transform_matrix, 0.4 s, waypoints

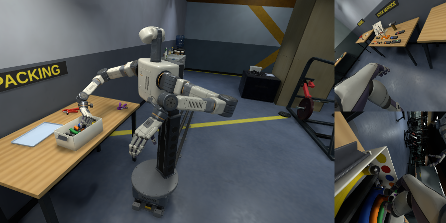R 526 -158 92, 53 29 -79, -53 85 -4, 12, tips 16 27 125, 15 64 126, 7 44 66, -10 42 59, -22 41 54. L 399 480 303, 0 1 -100, -100 -8 0, 96, tips 15 12 123, 21 -106 124, 4 -106 125, -13 -107 122, -28 -104 102. Base. Camera 688 1000 767, -55 -71 -44, -81 58 7
right matrix: -0.661 -0.529 0.532 0.526 -0.441 0.848 0.295 -0.158 -0.607 -0.040 -0.794 0.092; gripper: 0.012; thumb: 0.016 0.027 0.125; index: 0.015 0.064 0.126; middle: 0.007 0.044 0.066; ring: -0.010 0.042 0.059; little: -0.022 0.041 0.054
left matrix: 0.084 -0.996 0.001 0.399 -0.996 -0.084 0.007 0.480 -0.007 -0.001 -1.000 0.303; gripper: 0.096; thumb: 0.015 0.012 0.123; index: 0.021 -0.106 0.124; middle: 0.004 -0.106 0.125; ring: -0.013 -0.107 0.122; little: -0.028 -0.104 0.102
base: 0.000 0.000 0.000

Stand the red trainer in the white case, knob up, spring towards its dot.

right matrix: -0.661 -0.529 0.532 0.526 -0.441 0.848 0.295 -0.158 -0.607 -0.040 -0.794 0.104; gripper: 0.010; thumb: 0.015 0.028 0.124; index: 0.015 0.066 0.125; middle: 0.006 0.042 0.071; ring: -0.010 0.041 0.064; little: -0.021 0.039 0.058
left matrix: 0.084 -0.996 0.001 0.400 -0.996 -0.084 0.007 0.480 -0.007 -0.002 -1.000 0.303
